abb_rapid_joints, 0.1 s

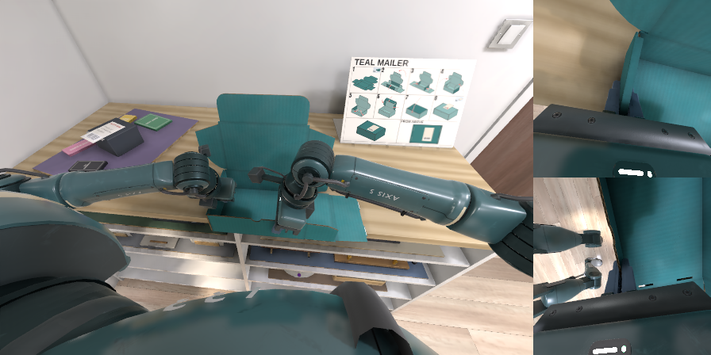R joints 75 7 -87 98 -101 80 -15, 352 102 52, -6 24 -97, 96 27 1, 3. L joints 32 66 -51 132 -140 84 74, 398 284 24, 43 11 -90, 27 -96 1, 10. Torso joints 383. Base. Head 22 45. Camera 102 29 474, 66 26 -71, 37 -93 0
T_ROB_R: MoveAbsJ [75.1,6.9,-86.8,98.3,-100.9,79.6,-15.1], vmax, fine, tool0;
T_ROB_R: g_MoveTo 2.6;
T_ROB_L: MoveAbsJ [32.3,66.1,-50.6,132.2,-140.1,84.4,74.3], vmax, fine, tool0;
T_ROB_L: g_MoveTo 9.6;
Set_torso [383.1];
Set_base [0.0,0.0,0.0];
Set_head [21.8,45.0];

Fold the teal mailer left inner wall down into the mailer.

T_ROB_R: MoveAbsJ [75.2,7.1,-86.2,98.0,-99.7,79.9,-15.7], vmax, fine, tool0;
T_ROB_R: g_MoveTo 0.0;
T_ROB_L: MoveAbsJ [31.0,65.6,-52.0,131.4,-143.7,83.4,75.3], vmax, fine, tool0;
T_ROB_L: g_MoveTo 24.6;
Set_torso [381.5];
Set_head [21.6,45.0];
